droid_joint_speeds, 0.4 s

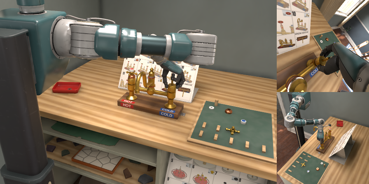R joints 76 73 -93 115 46 -93 116, 466 -383 1002, 0 0 -100, 34 -94 0, 31, tips 15 24 124, 24 69 125, 6 70 125, -10 43 56, -22 42 51. Torso joints 801. Base. Camera -636 -498 1512, 87 22 -45, 25 -97 2

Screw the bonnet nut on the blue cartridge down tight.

[-0.06, -0.47, 0.23, -0.73, 0.77, -0.80, 1.45, 0.84, 0.000, 0.000, 0.000, 0.000, 0.000, 0.000, 0.000, 0.000, 0.000, 0.000, 0.000, 0.000, 0.000, 0.000, 0.000, 0.002, 0.000, 0.000, 0.000]
